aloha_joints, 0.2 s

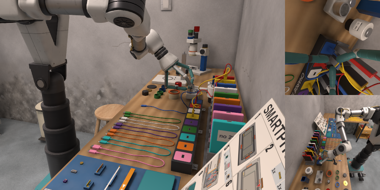R joints 92 0 -119 104 43 -81 123, 603 153 81, 66 -4 -75, 74 -7 66, 19, tips 0 -16 167, 14 8 168, -14 8 167. Torso joints 377. Base. Camera 611 -766 409, -23 90 -36, 97 25 -1
[1.600, 0.007, -2.073, 1.808, 0.752, -1.408, 2.152, 0.11, 0.000, -0.016, 0.167, 0.014, 0.008, 0.168, -0.014, 0.008, 0.167, 0.377, 0.000, 0.000, 0.000]

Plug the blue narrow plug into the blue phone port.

[1.628, 0.056, -1.963, 1.845, 0.976, -1.374, 2.013, 0.10, 0.000, -0.013, 0.166, 0.010, 0.006, 0.166, -0.011, 0.006, 0.166, 0.377, 0.000, 0.000, 0.000]
